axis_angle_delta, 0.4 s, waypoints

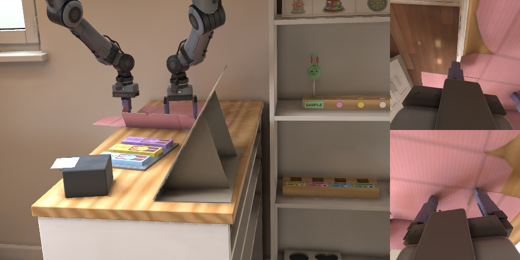R 447 -81 14, 2 0 -100, 26 -96 0, 93. L 513 163 8, 0 0 -100, -7 -100 0, 0. Base. Camera -1436 -648 534, 93 25 -28, 25 -97 -5

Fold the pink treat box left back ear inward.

right position: -0.6 -0.3 -1.0; rotation: 0.40 0.18 0.90 1.2; gripper: 9.4
left position: -0.3 -0.6 1.0; rotation: -0.92 0.17 -0.36 0.2; gripper: 0.0
base: 0.0 0.0 0.0
